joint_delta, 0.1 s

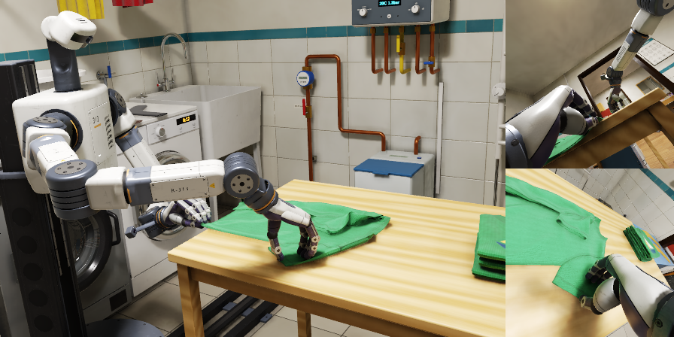R joints 77 59 -75 69 94 -56 -20, 666 -414 816, 0 0 -100, 90 44 0, 34, tips 15 22 124, 21 71 125, 4 71 125, -12 72 122, -27 74 109. L joints 25 7 -80 100 -89 -47 103, 431 -210 811, 78 -58 -24, -19 15 -97, 0, tips 17 -40 125, 21 -53 126, 4 -47 125, -13 -47 122, -27 -49 109. Torso joints 543. Base. Camera 704 -1453 1314, -10 95 -28, 99 8 -7

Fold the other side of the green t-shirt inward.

R498500500500499501500501t500500500i500500500m500500500r500500500l500500500 Lt503462479i499523489m500509494r500500500l500500500 B500500500
